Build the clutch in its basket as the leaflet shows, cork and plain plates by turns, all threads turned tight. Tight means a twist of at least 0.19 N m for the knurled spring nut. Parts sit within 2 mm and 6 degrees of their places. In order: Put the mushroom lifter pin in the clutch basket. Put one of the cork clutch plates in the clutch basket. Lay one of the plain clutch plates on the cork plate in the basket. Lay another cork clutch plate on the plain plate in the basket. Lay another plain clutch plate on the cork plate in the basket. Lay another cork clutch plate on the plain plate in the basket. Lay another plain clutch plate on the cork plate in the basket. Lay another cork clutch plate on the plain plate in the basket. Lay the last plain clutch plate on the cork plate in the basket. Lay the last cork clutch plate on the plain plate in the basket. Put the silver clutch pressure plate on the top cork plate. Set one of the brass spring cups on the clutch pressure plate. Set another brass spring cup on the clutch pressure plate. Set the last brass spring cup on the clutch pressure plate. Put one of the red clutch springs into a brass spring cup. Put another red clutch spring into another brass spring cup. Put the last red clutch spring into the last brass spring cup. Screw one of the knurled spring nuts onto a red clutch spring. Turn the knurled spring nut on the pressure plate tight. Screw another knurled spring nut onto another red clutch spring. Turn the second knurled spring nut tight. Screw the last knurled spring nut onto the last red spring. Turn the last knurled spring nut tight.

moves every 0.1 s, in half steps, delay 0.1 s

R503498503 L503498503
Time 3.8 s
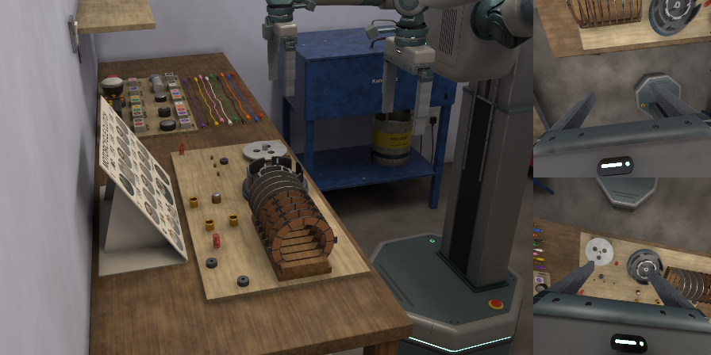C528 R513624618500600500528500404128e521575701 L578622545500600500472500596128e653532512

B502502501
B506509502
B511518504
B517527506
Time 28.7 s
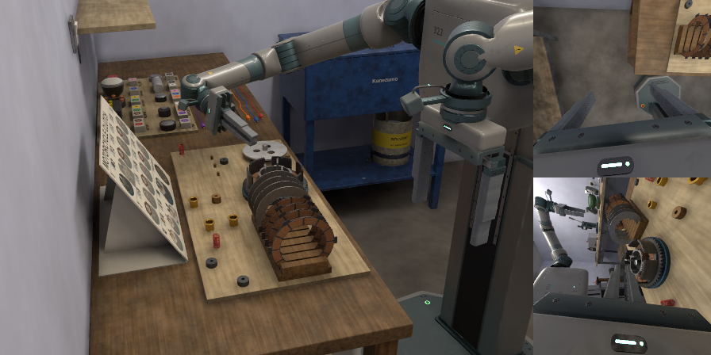C528 R495651596563535430479594527010e523619692 L573621443500600500460500592128e652532420

R513480446539516522500
R515484446540516524500
R514486447540518524500
R515486449540516524500
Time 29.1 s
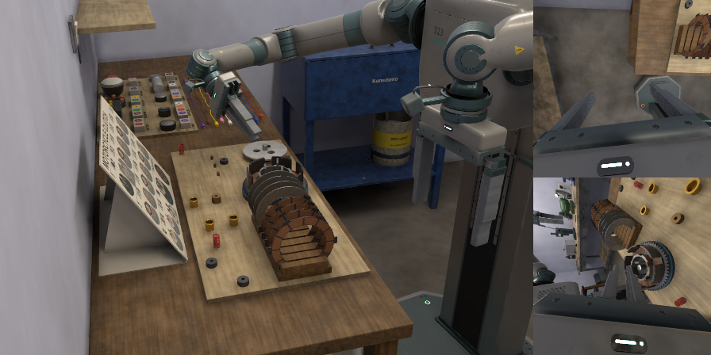C528 R497647588552557436471582549016e520612692 L573621443500600500460500592128e652532420

R515486449539518522500
R515484449540516521500
R512484449542518523500
R512482451542516523500
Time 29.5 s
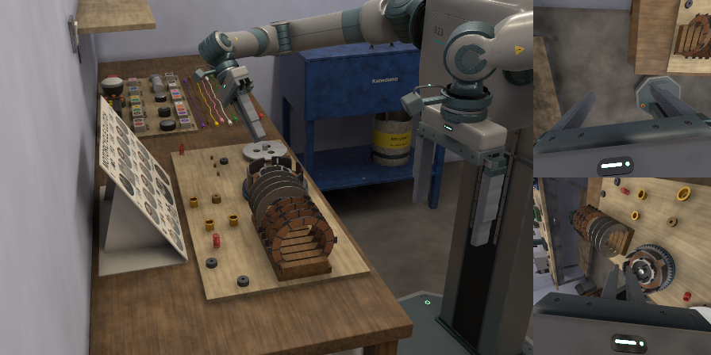C528 R499645579538576448467564569016e514607686 L573621443500600500460500592128e652532420

R512482451540516524500
R513480453540516524500
R513480453540516524500
R515480452542516523500
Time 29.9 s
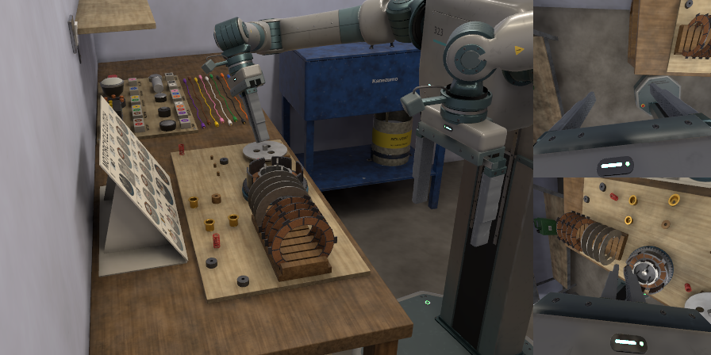C528 R501643571523591465467541585016e504603672 L573622443500600500460500592128e652532420

R515482452542516523500
R517486448542518523500
R519494441539516522500e452446356
R524516431534514519500e462446358
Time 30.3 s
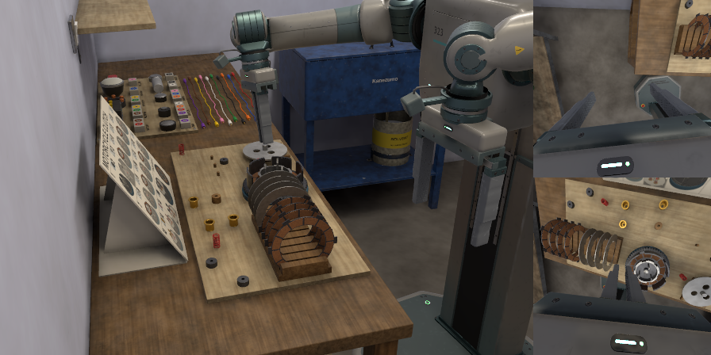C528 R503640563508599486472516595016e495597651 L573622442500600500460500592128e652532420

R525534426524510514500e473452372
R524542437515506509500e484464407
R516536456
R511520478
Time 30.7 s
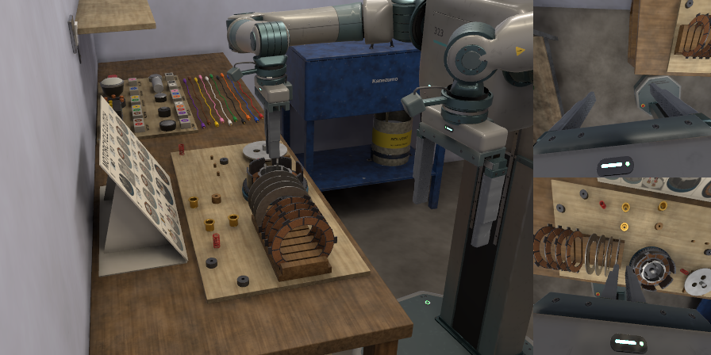C528 R507645551500600500476500597016e491590633 L573622442500600500460500592128e652532420

hold
R503502500
hold
hold
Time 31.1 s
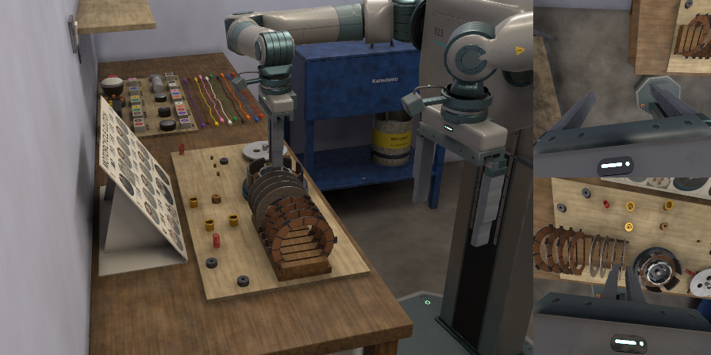C528 R508647549500600500477500597016e491590632 L573621443500600500460500592128e652532420

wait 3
R501498504
hold
R501500504
hold
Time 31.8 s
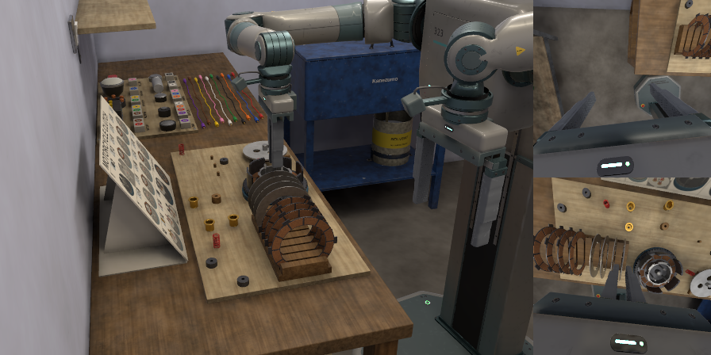C528 R508647549500600500477500597016e491590632 L573622442500600500460500592128e652532420

hold
R500506503
R500514503
R501526502
R501532502
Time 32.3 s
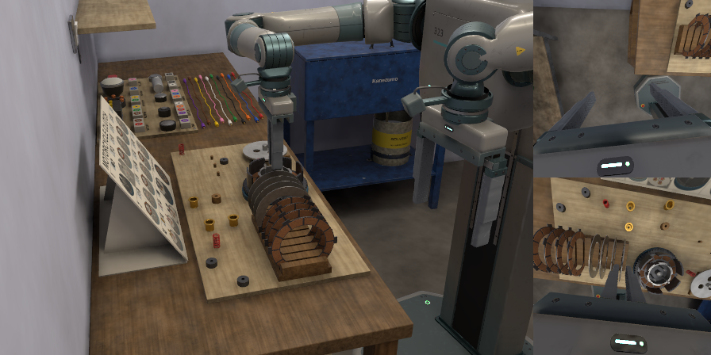C528 R508650549500600500477500597016e491591632 L573622442500600500460500592128e652532420

R501534502
R501528502
R501518502
hold
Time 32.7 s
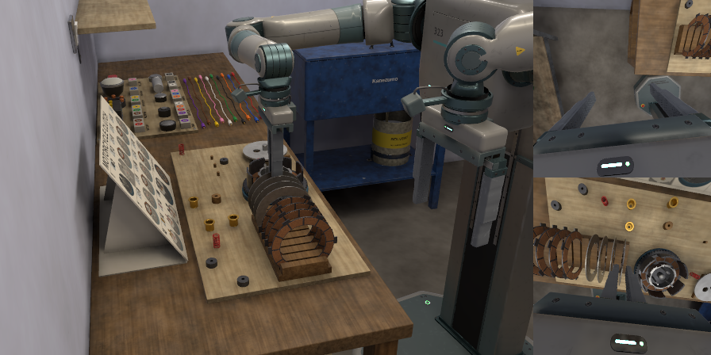C528 R508655549500600500477500597016e492594632 L573622442500600500460500592128e652532420

hold
hold
R500498503500500500484
hold
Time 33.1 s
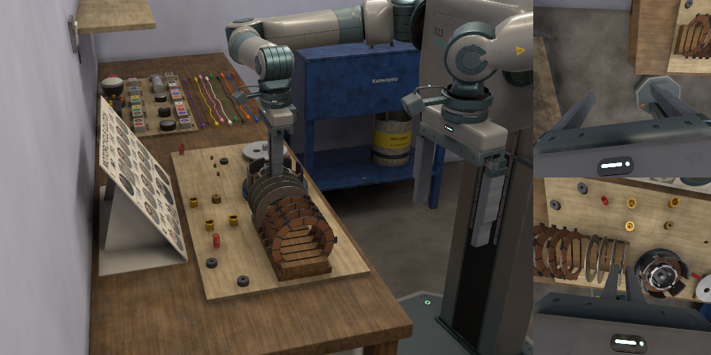C528 R508655549500600500477500597001e492595632 L573622442500600500460500592128e652532420

hold
hold
R503498503
hold
hold
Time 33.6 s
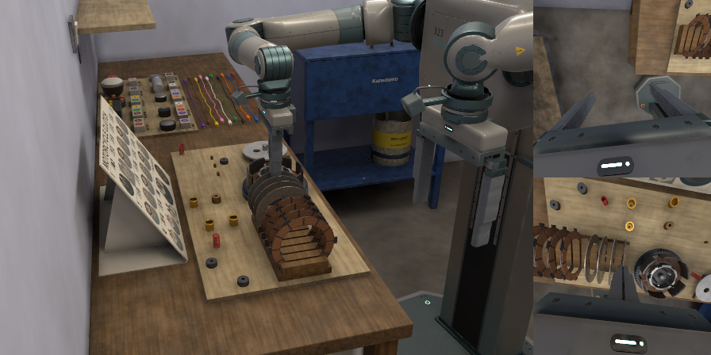C528 R508655549500600500477500597001e492595632 L573622442500600500460500592128e652532420

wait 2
R500486503
R500472503
R500448503
R501428504497500500500
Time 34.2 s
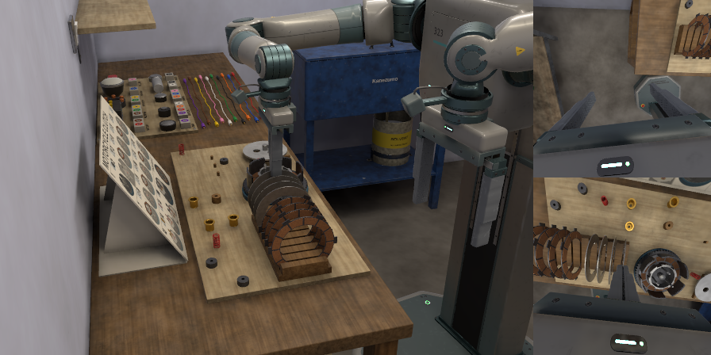C528 R507653549500600500477500597001e492593632 L573622442500600500460500592128e652532420

R496414514488496494500
R489410524480492488500
R482410535468488482500
R478412543462486479500
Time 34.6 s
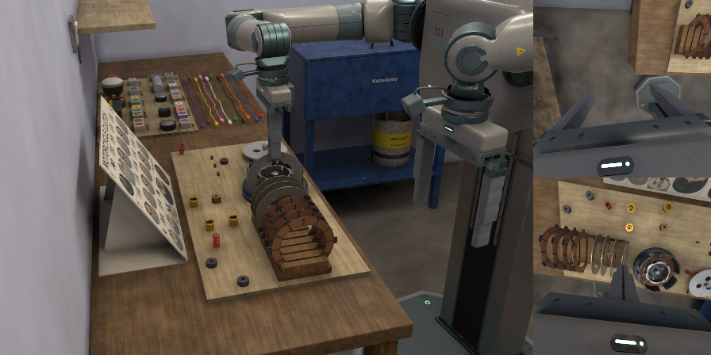C528 R507640551504600493474508596001e492588641 L573622442500600500460500592128e652532420

R478424549460484479500
R480440555460484479500
R486466565460484479500
R494492575460484479500e556534632
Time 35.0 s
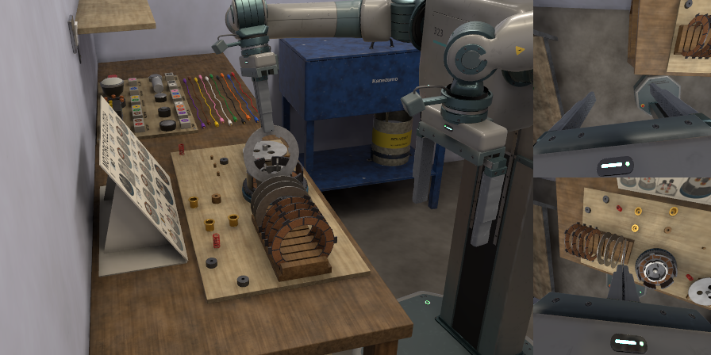C528 R503628559517594472468532589001e497590662 L573622443500600500460500592128e653532420

R496512581460484479500
R497520582460484479500
R497526582458484477500
R498528579461484478500
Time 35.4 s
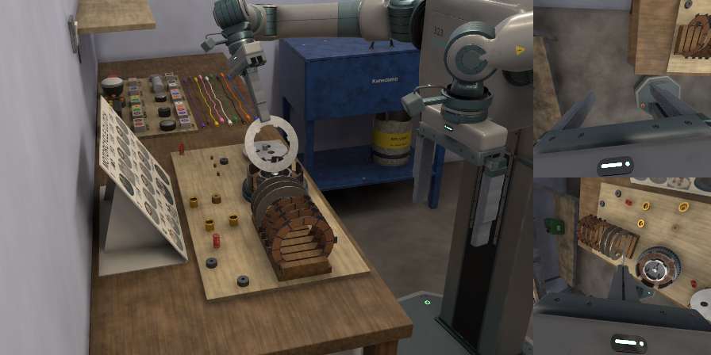C528 R502630571531583454466556576001e509596683 L573621443500600500460500592128e652532420

R498530577461484478500
R500532572460484479500
R500538570460484479500
R499542562460484479500
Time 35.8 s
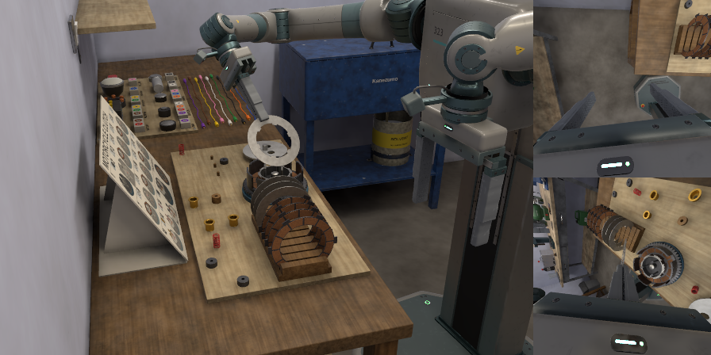C528 R502635584546565440469575558001e519602695 L573621443500600500460500592128e652532420

R497556554460484479500
R494570543460484479500
R492584532462486479500
R492588519466486481500
